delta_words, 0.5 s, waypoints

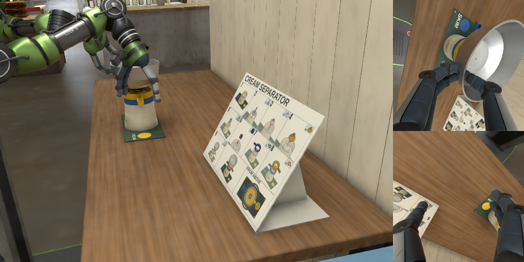R -181 312 1039, 0 100 0, -84 0 55, 120, tips 0 -69 146, 12 68 147, -12 68 147. L -319 302 1325, 34 91 22, 77 -41 49, 0, tips 0 8 144, 12 -5 146, -12 -5 146. Base. Camera 545, -1 39 92, 100 4 0

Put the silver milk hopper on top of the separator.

R right 0 open 1t500500500i500501500m500501500 L down 11 near 2 tipaway 2 tipright 2t500473482i500523487m500523487 B500500500
